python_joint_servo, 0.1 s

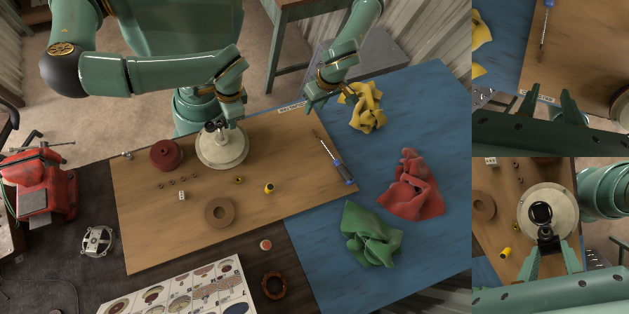R joints 111 8 -101 98 129 -95 27, 424 27 209, 0 0 -100, -100 0 0, 36. L joints 86 63 -81 114 119 -110 90, 447 305 163, 0 0 -100, 8 -100 0, 37. Torso joints 290. Base. Camera 770 -78 801, -36 13 -93, 34 94 0
right.servo_j([1.942, 0.135, -1.769, 1.712, 2.250, -1.650, 0.467])
right.gripper.move(0.036)
left.servo_j([1.500, 1.106, -1.406, 1.994, 2.072, -1.914, 1.578])
left.gripper.move(0.037)
torso.move(0.290)
base.move(0.000, 0.000, 0.000)

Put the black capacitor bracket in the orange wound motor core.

right.servo_j([1.902, 0.131, -1.786, 1.710, 2.197, -1.626, 0.464])
right.gripper.move(0.000)
